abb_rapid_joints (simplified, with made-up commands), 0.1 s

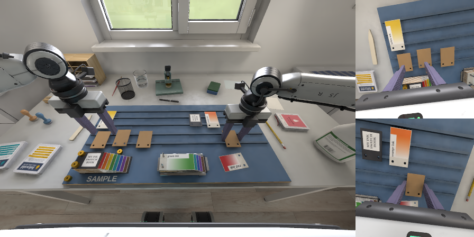R joints 97 52 -103 112 -89 81 -121, 420 -227 30, -1 0 -100, 1 -100 0, 57. L joints 93 62 -87 114 93 -94 53, 412 283 87, 0 0 -100, 2 -100 0, 66. Torso joints 240. Base. Head 0 49. Camera 148 0 457, 66 0 -75, 0 -100 0
T_ROB_R: MoveAbsJ [96.9,51.8,-103.4,112.3,-88.8,81.3,-120.5], v10, fine, tool0;
T_ROB_R: g_MoveTo 57.3;
T_ROB_L: MoveAbsJ [92.8,62.4,-87.4,114.3,93.2,-93.9,53.0], v10, fine, tool0;
T_ROB_L: g_MoveTo 66.3;
Set_torso [240.2];
Set_base [0.0,0.0,0.0];
Set_head [0.1,48.7];

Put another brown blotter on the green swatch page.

T_ROB_R: MoveAbsJ [97.9,51.9,-102.6,112.5,-87.7,82.5,-120.5], v40, fine, tool0;
T_ROB_R: g_MoveTo 53.4;
T_ROB_L: MoveAbsJ [92.6,62.2,-87.3,112.4,93.0,-94.0,51.4], v80, fine, tool0;
